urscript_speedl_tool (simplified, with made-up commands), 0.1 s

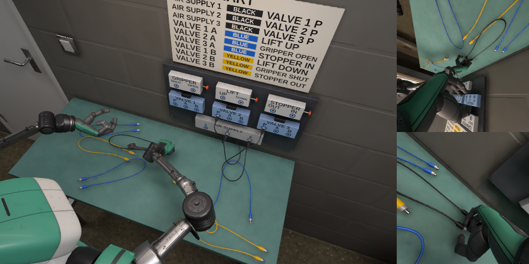R -171 1107 679, 0 100 -1, 27 1 96, 12, tips 17 28 106, 18 66 108, 6 43 74, -10 41 66, -21 39 60. L -350 835 696, 72 -3 69, -42 -81 41, 29, tips 15 -25 124, 24 -69 126, 6 -69 125, -10 -40 66, -21 -39 60. Base. Camera 1104, -1 80 59, 100 1 0

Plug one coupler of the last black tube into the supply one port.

right: speedl(in_tool([0.000, 0.001, 0.008, 0.00, 0.00, 0.00]), a=5)
right: rq_move(224)
right: set_thumb([0.000, 0.000, 0.000])
right: set_index([0.000, 0.000, 0.000])
right: set_middle([0.000, 0.000, 0.000])
right: set_ring([0.000, 0.000, 0.000])
right: set_little([0.000, 0.000, 0.000])
left: speedl(in_tool([0.000, 0.000, 0.000, 0.00, 0.00, 0.00]), a=5)
left: rq_move(177)
left: set_thumb([0.000, 0.000, 0.000])
left: set_index([0.000, 0.000, 0.000])
left: set_middle([0.000, 0.000, 0.000])
left: set_ring([0.000, 0.000, 0.000])
left: set_little([0.000, 0.000, 0.000])
set_base([0.000, 0.000, 0.00])
